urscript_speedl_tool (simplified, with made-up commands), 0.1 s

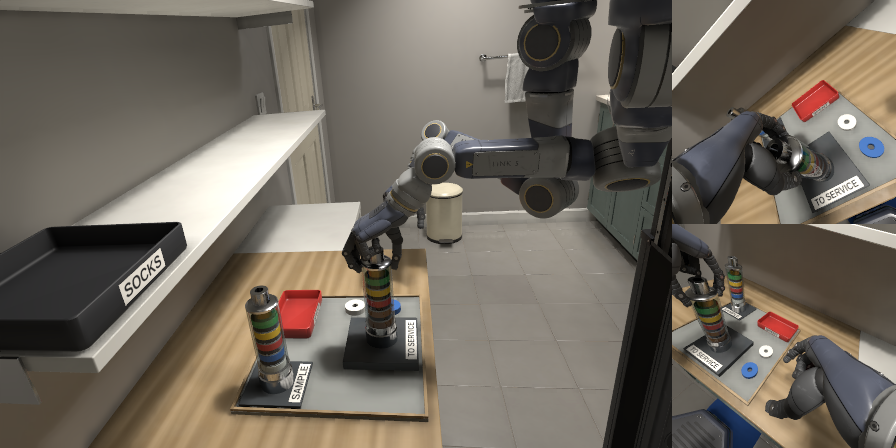R 119 451 995, 3 91 -42, -100 0 -6, 44, tips 15 7 125, 16 87 126, 6 44 74, -10 40 66, -21 39 60. L 35 424 765, 1 100 1, 99 0 -17, 52, tips 17 -13 124, 24 -80 125, 6 -81 125, -10 -42 56, -22 -42 51. Base. Camera 632, -4 40 92, 99 10 0

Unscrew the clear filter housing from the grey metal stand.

right: speedl(in_tool([0.000, 0.000, 0.000, 0.00, 0.00, 0.00]), a=5)
right: rq_move(138)
right: set_thumb([0.000, 0.000, 0.000])
right: set_index([0.000, 0.000, 0.000])
right: set_middle([0.000, 0.000, 0.000])
right: set_ring([0.000, 0.000, 0.000])
right: set_little([0.000, 0.000, 0.000])
left: speedl(in_tool([0.004, 0.002, 0.000, -0.01, 0.05, -1.67]), a=5)
left: rq_move(156)
left: set_thumb([-0.001, -0.012, -0.001])
left: set_index([-0.002, 0.010, -0.001])
left: set_middle([0.000, 0.000, 0.000])
left: set_ring([0.000, 0.000, 0.000])
left: set_little([0.000, 0.000, 0.000])
set_base([0.000, 0.000, 0.00])
